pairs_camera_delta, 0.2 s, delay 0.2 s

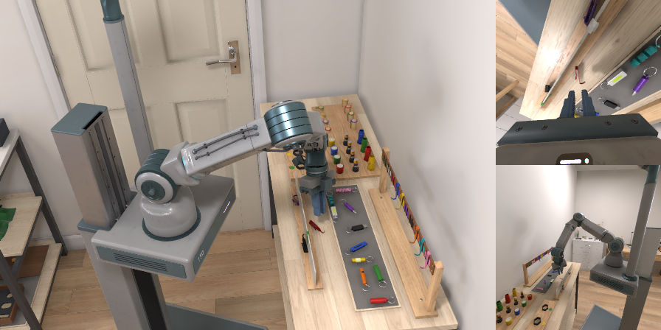R 220 140 1637, 11 94 31, 75 -29 60, 12. Base. Camera 1218, -7 -78 -62

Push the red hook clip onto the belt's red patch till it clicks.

position x=-10 y=+7 z=+14 rotation rx=+0.5 ry=-0.4 rz=+0.0 | base forward=+0 left=+0 turn_left=+0.0
